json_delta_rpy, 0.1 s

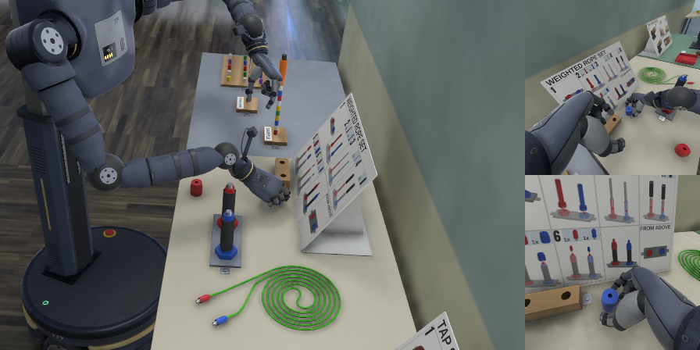R 599 58 28, 9 54 -84, 98 -17 0, 29, tips 15 16 125, 15 77 125, 6 43 75, -10 40 66, -21 39 59. L 482 181 243, -8 -47 -88, -99 17 -1, 32, tips 14 -14 124, 15 -79 126, 6 -43 74, -10 -40 66, -22 -39 60. Base. Camera 930 -1209 1024, -23 78 -58, 93 34 9

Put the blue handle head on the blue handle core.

{"right": {"grip": 0.24, "thumb": {"thumb_x": 0.1, "thumb_y": 2.9, "thumb_z": 0.0}, "index": {"index_x": 0.0, "index_y": -3.2, "index_z": 0.0}}}
